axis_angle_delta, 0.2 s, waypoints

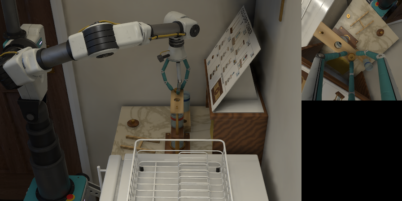R 629 -1 269, 0 0 -100, -18 98 0, 34, tips 0 -24 199, 20 11 199, -21 11 199. Base. Camera 648 -1399 1134, -8 83 -55, 100 6 -4

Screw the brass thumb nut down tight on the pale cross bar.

position: 0.0 0.0 0.0; rotation: 0.00 0.00 1.00 35.8; gripper: 3.7; thumb: 0.0 -0.1 0.0; index: 0.1 0.0 0.0; middle: 0.0 0.0 0.0
base: 0.0 0.0 0.0
